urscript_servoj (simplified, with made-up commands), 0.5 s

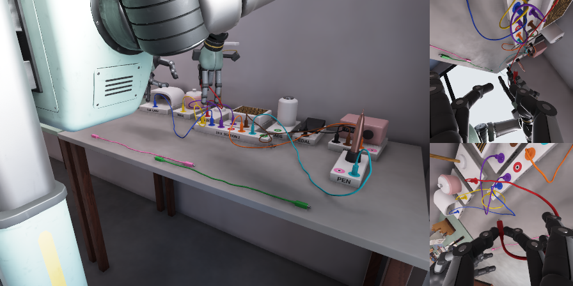R joints 112 32 -104 118 -52 2 -55, 510 14 1002, 24 43 -87, -51 -71 -49, 4, tips 0 -12 144, 23 78 145, 0 9 146, -23 78 145. L joints 101 71 -108 114 -32 38 -66, 488 147 1010, 1 -86 -51, 79 -31 53, 27, tips 0 23 145, 23 -102 129, 0 -22 146, -23 -101 131. Torso joints 690. Base. Camera -255 -529 1180, 77 50 -39, 54 -84 -1
right: servoj([1.9555, 0.5549, -1.8146, 2.0616, -0.9157, 0.0295, -0.9686])
right: rq_move(247)
right: set_thumb([0.000, -0.012, 0.144])
right: set_index([0.023, 0.078, 0.145])
right: set_middle([0.000, 0.009, 0.146])
right: set_ring([-0.023, 0.078, 0.145])
left: servoj([1.7644, 1.2332, -1.8873, 1.9951, -0.5584, 0.6690, -1.1567])
left: rq_move(200)
left: set_thumb([0.000, 0.023, 0.145])
left: set_index([0.023, -0.102, 0.129])
left: set_middle([0.000, -0.022, 0.146])
left: set_ring([-0.023, -0.101, 0.131])
set_torso([0.690])
set_base([0.000, 0.000, 0.0000])

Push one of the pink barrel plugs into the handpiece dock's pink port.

right: servoj([1.9051, 0.5295, -1.7832, 1.7288, -1.0415, 0.2460, -0.4105])
right: rq_move(255)
right: set_thumb([0.000, 0.026, 0.116])
right: set_index([0.023, 0.079, 0.144])
right: set_middle([0.000, -0.043, 0.094])
left: servoj([1.8538, 1.1460, -1.8527, 2.3756, -0.8133, 0.2598, -0.6645])
left: set_thumb([0.000, 0.024, 0.145])
left: set_index([0.023, -0.102, 0.130])
left: set_ring([-0.023, -0.103, 0.128])
